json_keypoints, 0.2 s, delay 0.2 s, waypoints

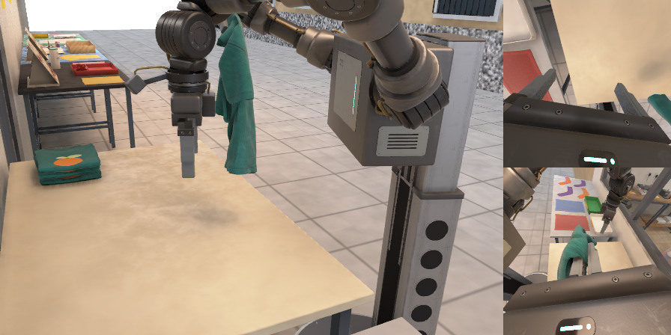R 435 29 503, -8 90 -43, 89 26 38, 5. L 508 377 312, 0 0 -100, 0 -100 0, 110. Base. Camera 458 1121 583, -7 -93 -36, -100 7 1
{"right": {"points": [444.4, -79.5, 554.5, 423.8, 25.4, 498.6, 445.9, 31.9, 508.2]}, "left": {"points": [507.8, 377.1, 431.8, 508.1, 311.8, 312.0, 508.1, 441.8, 311.7]}, "base": [0.0, 0.0, 0.000]}

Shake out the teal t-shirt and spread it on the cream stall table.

{"right": {"points": [447.3, -81.8, 553.4, 428.9, 23.8, 498.6, 446.6, 28.9, 506.2]}, "left": {"points": [510.1, 375.0, 431.4, 510.1, 310.0, 311.4, 510.2, 440.0, 311.4]}, "base": [0.1, 0.0, 0.000]}
